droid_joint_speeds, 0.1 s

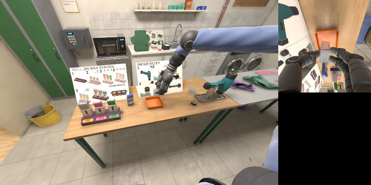R joints 123 56 -116 121 -64 22 -16, 664 -240 134, 4 33 -94, -99 11 -1, 26, tips 0 -24 176, 15 25 177, -15 24 178. Torso joints 552. Base. Head -8 39. Camera 140 -19 559, 77 -11 -63, -15 -99 0

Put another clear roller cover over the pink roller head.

[-0.02, -0.33, 0.19, 0.16, 0.14, -0.05, 0.44, 0.93, 0.000, 0.000, 0.000, 0.000, 0.000, 0.000, 0.000, 0.000, 0.000, 0.012, 0.000, 0.000, 0.00, 0.00, 0.00]
